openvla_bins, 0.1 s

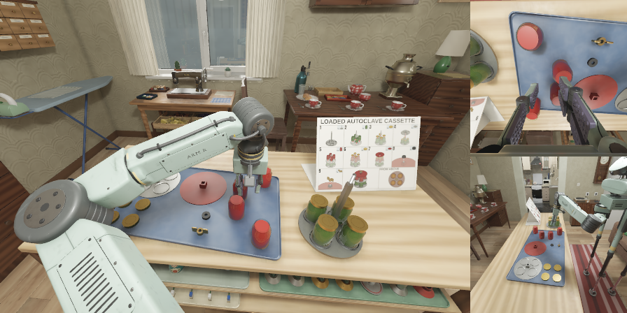R 42 92 561, 3 69 73, -100 -5 8, 37. Base. Camera 560, 0 -82 -57

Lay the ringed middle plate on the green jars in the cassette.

109 125 138 132 130 129 78 128 128 128
